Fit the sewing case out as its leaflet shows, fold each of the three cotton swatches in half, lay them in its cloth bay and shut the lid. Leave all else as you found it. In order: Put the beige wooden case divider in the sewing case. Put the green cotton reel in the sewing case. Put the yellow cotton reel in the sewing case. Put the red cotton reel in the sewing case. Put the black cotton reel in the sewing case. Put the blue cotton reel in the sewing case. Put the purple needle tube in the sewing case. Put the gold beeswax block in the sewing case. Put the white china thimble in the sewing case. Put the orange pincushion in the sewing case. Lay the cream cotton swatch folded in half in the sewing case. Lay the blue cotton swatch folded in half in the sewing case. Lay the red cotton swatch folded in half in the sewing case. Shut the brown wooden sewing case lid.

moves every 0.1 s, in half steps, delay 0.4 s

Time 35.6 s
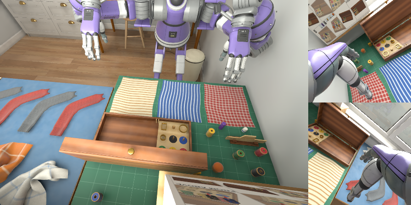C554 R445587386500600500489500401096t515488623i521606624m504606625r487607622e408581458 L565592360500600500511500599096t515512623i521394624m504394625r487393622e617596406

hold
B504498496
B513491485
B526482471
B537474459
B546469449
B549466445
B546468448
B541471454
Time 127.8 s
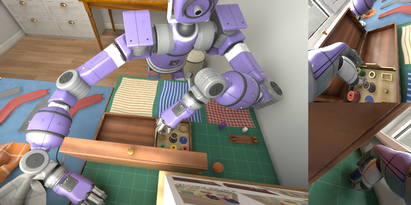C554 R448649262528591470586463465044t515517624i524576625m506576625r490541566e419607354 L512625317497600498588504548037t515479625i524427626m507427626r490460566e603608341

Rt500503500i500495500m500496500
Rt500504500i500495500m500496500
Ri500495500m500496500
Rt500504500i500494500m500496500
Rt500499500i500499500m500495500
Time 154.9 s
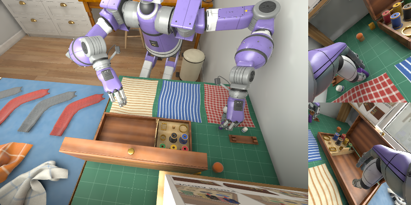C554 R463621346508599485547483413035t515522624i523572626m506572625r490540566e400616417 L577646330500600496511504599011t515468625i524443626m506441626r490460565e614571417

hold
Li498510497r500500497
L500488500
L499468498
L489446498r500499498
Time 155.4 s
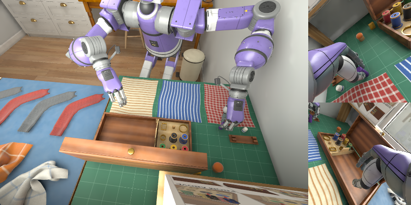C554 R463621346508599485547483413035t515522624i523572626m506572625r490540566e400616417 L577646330500600496512504599009t515466624i524443625m507441625r490459560e614571417

L472428494e502500506
L451428491
L429446489r500499499
L414464489
L407476489
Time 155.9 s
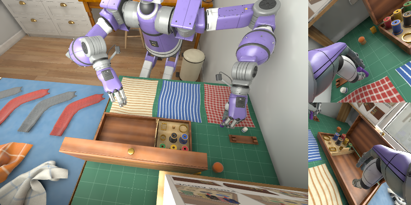C554 R463621346508599485547483413035t515522624i523572626m506572625r490540566e400617417 L574636329500600496511504599009t515466624i525443626m507441625r490459557e614570418

L406484487
L404492484
L404496481
L403496479e440576408
L405496478500498500500e432566413
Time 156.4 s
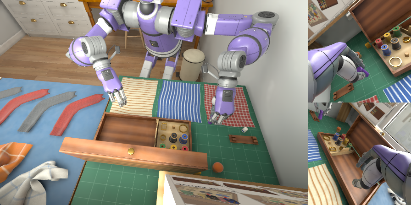C554 R463621346508599485547483413035t515522624i523572626m506572625r490540566e400617417 L552627326500600496511504599009t515466624i525443626m507441625r490458556e611581404

L402498478e422556417
L404502476500500500500e418544425
L404504476
L417516478
L437532484
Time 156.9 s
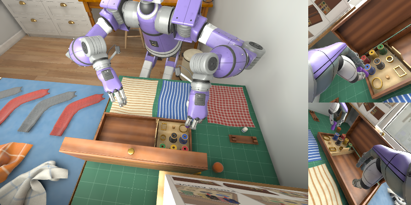C554 R463621346508599485547483413035t515522624i523572626m506572625r490540566e400616417 L528626321500600497511503599009t515466624i525443626m507441625r490458556e595599381

L460542490
L482544495
L496532498
hold
hold
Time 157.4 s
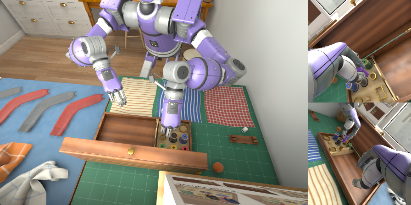C554 R463621346508599485547483413035t515522624i523572626m506572625r490540566e400617417 L508631316500600497511503599009t515466624i525443626m507441625r490458556e578607369

L501500502
hold
hold
L500502500503500501500
L500504500504500502500
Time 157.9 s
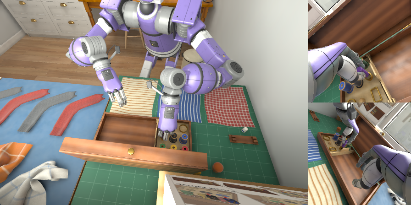C554 R463621346508599485547483413035t515522624i523572626m506572625r490540566e400617417 L508635315500600496511504599009t515466624i525443626m507441625r490458556e578609370

L500508500
L502512499
L502512499
L500512500
L500512500
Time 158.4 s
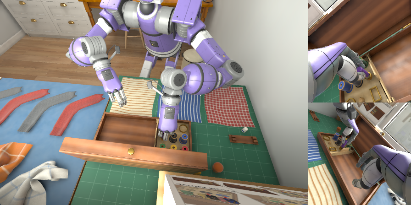C554 R463621346508599485547483413035t515522624i523572626m506572625r490540566e400617417 L508636316499600498511502599009t515466624i525443626m507441625r490458556e578609370

L500510500
hold
hold
hold
L500504500
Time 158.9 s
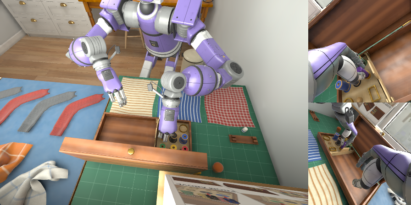C554 R463621346508599485547483413035t515522624i523572626m506572625r490540566e400617417 L508639316499600498511502599009t515466624i525443626m507441625r490458556e579610371

L500506500
L500508500i497511496r500499499
L500506500
L500506500
hold
L500502500
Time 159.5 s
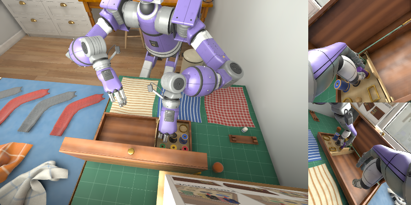C554 R463621346508599485547483413035t515522624i523572626m506572625r490540566e400617417 L508641316499600498511502599009t515466624i524443626m507441625r490457556e579611371

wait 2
Lt501491497i499505498m500504498
Lt500499500i500500501m500501500
Lt500501500i500499500m500499500
Lt500501500i500498500m500498500
Lt500502500i500498499m500497500
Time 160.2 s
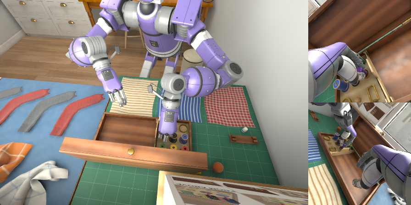C554 R463621346508599485547483413035t515522624i523572626m506572625r490540566e400617417 L508641316499600498511502599009t515467624i524443626m507441625r490457555e579611371

Lt500502500i500497500m500497500
Lt500507500i500490500m500493500r500502504
Lt500505500i499492500r500503506
Lt500503500r500502508
hold
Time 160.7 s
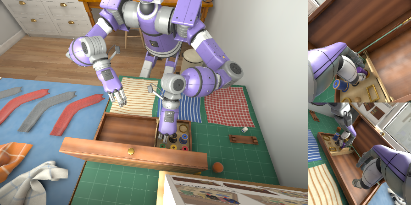C554 R463621346508599485547483413035t515522624i523572626m506572625r490540566e400617417 L508641316499600498511502599016t515470624i524440626m507438625r490457555e579611371

Lr500500504
hold
Lr500500502
hold
hold
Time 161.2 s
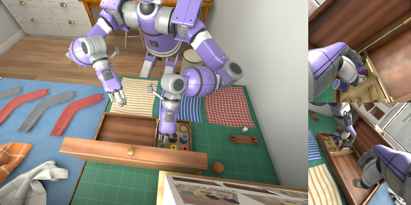C554 R463621346508599485547483413035t515522624i523572626m506572625r490540566e400617417 L508641316499600498511502599027t515474624i523432626m507432625r490459565e579611371

L500480500t500502500i500498500m500497500
L504460500
L523446495t500502500
L546446490501500502500
L566458484502500506500e550464525
L579476478503500508500
L582490473501500509500
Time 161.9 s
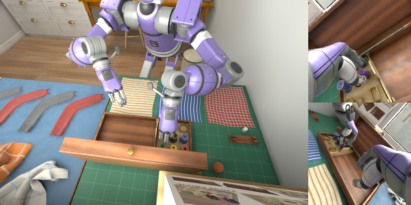C554 R463621346508599485547483413035t515522624i523572626m506572625r490540566e400617417 L510635315499600498511502599031t515476625i523430626m507430625r490459566e580609371

L586500471501502509500
L585502466502502511500
L581506460505502511500
L562512448504502509500
L541520435501502509500
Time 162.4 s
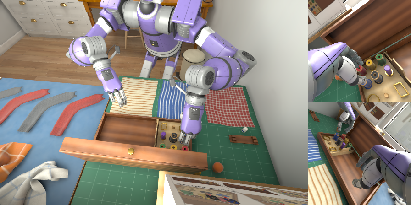C554 R463621346508599485547483413035t515522624i523572626m506572625r490540566e400616417 L529629309492600499511502599032t515476625i523430626m507429625r490459566e593601379

L520530428
L503540427500500504500
L489546435
L486546442
L486538459
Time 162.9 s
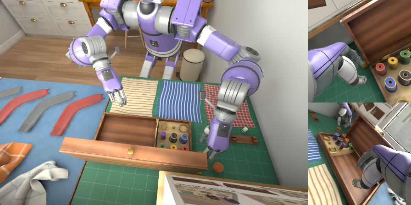C554 R463621346508599485547483413035t515522624i523572626m506572625r490540566e400616417 L543633295484599502513500599032t515476625i523430626m507429625r490459566e594602380

L485528474
L490514488
hold
hold
hold
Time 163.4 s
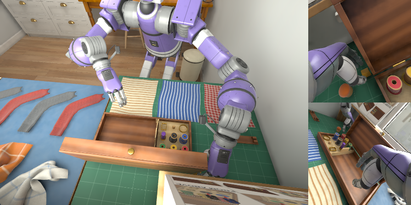C554 R463621346508599485547483413035t515522624i523572626m506572625r490540566e400616417 L540643282482598503513499599032t515476625i523430626m507429625r490459566e582608372

L499506498
L499510498e503496501
L498516501
L498516501
L498520501
L497520499
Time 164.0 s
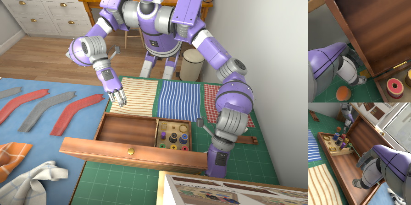C554 R463621346508599485547483413035t515522624i523572626m506572625r490540566e400616417 L540644281483598502513500599032t515476625i523430626m507429625r490459566e582608372

L497516499
L500510500
L500504500
hold
hold
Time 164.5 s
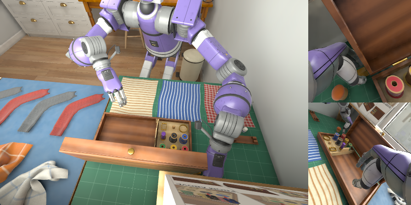C554 R463621346508599485547483413035t515522624i523572626m506572625r490540566e400616417 L539649281483598502513500599032t515476625i523430626m507429625r490459566e582609372

Lt500494500i500506500m500505500
hold
Lt500494500i500506500m500505500
Lt500495500i500506500m500505500
Lt500496500i500506500m500505500
Lt500495500i500506500m500505500
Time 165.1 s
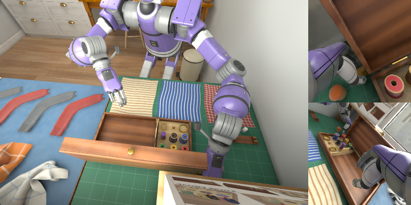C554 R463621346508599485547483413035t515522624i523572626m506572625r490540566e400616417 L539650281483598502513500599027t515474625i523433626m507432625r490459566e582609372

Lt500497500i500502500m500505500
Lt500500499i500501499m500505500
Lt501493498i499506498m499503499
Lt502486495i499509497m499504497r500500497
Lt502479493i499510497m499506496
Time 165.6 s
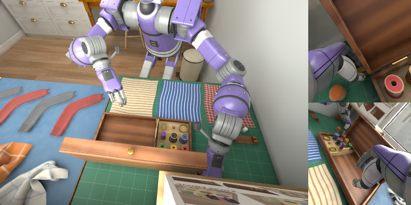C554 R463621346508599485547483413035t515522624i523572626m506572625r490540566e400616417 L539650281483598502513500599014t515468625i524440626m507439626r490459566e582609372

Lt502481494r500500497
Lm500507497r500500497
hold
Lr500500497
hold
